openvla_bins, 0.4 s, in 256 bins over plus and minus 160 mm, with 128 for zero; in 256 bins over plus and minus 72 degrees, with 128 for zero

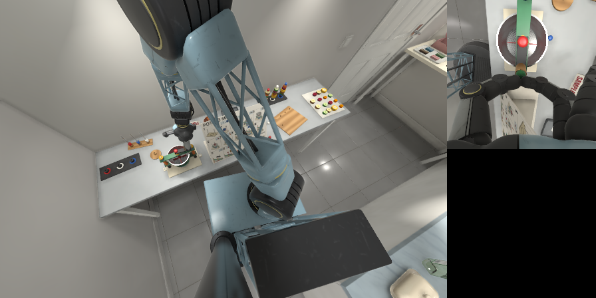R -222 -30 868, -15 50 85, -41 -82 41, 0, tips 0 -12 158, 30 123 159, 0 8 160, -30 125 157. Base. Camera 983, 0 -45 -89

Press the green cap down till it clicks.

126 134 137 128 128 128 0 128 141 119 128 121 134 128 109 113 128 121 134 128 128 128
